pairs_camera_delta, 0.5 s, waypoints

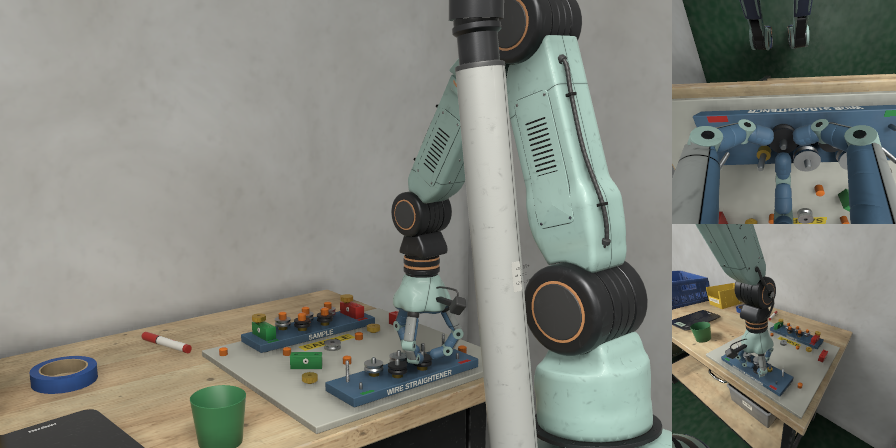R 145 228 1240, 2 98 18, -100 3 -4, 25, tips 0 -21 132, 18 9 132, -18 9 131. Base. Camera 509, -2 -98 -19

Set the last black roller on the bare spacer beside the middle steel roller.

position x=+0 y=+0 z=+0 grip=+7 thumb thumb_x=+0 thumb_y=-5 thumb_z=+0 index index_x=+4 index_y=+2 index_z=+0 middle middle_x=-4 middle_y=+2 middle_z=+0 | base forward=+0 left=+0 turn_left=+0.0
